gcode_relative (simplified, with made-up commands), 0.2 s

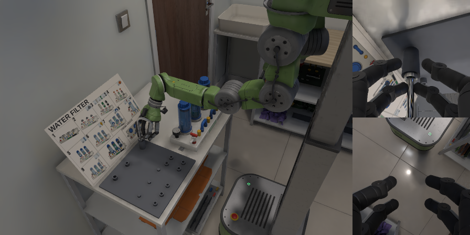R 188 -425 -4, -15 21 -96, 83 56 0, 38, tips 18 -27 147, 18 27 146, -18 27 147, -18 -27 147. L 559 305 74, 16 48 -86, -95 32 0, 26, tips 18 21 147, 18 -21 146, -18 -11 144, -18 10 144. Base. Camera -25 936 912, 41 -63 -66, -86 -50 -5

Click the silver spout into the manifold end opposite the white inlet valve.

T1 G91 G1 X0.0 Y0.0 Z0.0 A0.0 B0.0 C0.0 S37.9
T2 G91 G1 X0.0 Y0.0 Z0.0 A0.0 B0.0 C0.0 S26.1
T2 M100 (middle) 0.0 0.8 -1.3
T2 M100 (ring) 0.0 -0.8 -1.3
